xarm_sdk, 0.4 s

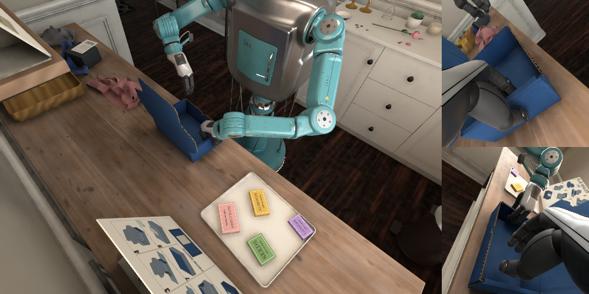R 450 -85 953, 2 3 -100, 34 94 3, 26, tips 15 26 125, 21 67 126, 4 68 126. L 510 112 845, 0 -4 -100, -5 100 -4, 7, tips 15 -33 124, 21 -54 125, 5 -56 125. Base. Camera 910 531 1575, -45 -41 -80, -70 71 3
right.set_servo_cartesian([450.5, -84.7, 952.9, 178.1, 0.6, 160.3])
right.set_gripper_position(233)
right.move_thumb(15.2, 26.4, 124.6)
right.move_index(21.3, 67.5, 125.7)
right.move_middle(3.9, 67.8, 125.5)
left.set_servo_cartesian([510.0, 112.0, 844.8, -177.8, 0.0, -177.4])
left.set_gripper_position(59)
left.move_thumb(15.0, -33.4, 123.7)
left.move_index(21.3, -54.2, 124.8)
left.move_middle(4.8, -55.9, 124.5)
base.move(0.0, 0.0, 0.0)

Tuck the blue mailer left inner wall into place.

right.set_servo_cartesian([419.9, -129.3, 953.0, 180.1, 0.0, 157.7])
right.set_gripper_position(576)
right.move_thumb(15.2, 4.8, 124.6)
right.move_index(21.4, 89.1, 125.8)
right.move_middle(3.9, 89.0, 125.6)
left.set_servo_cartesian([510.0, 112.1, 844.4, -177.9, 0.0, -177.3])
left.set_gripper_position(156)
left.move_thumb(14.8, -27.2, 123.8)
left.move_index(21.2, -62.4, 125.0)
left.move_middle(4.8, -64.0, 124.6)
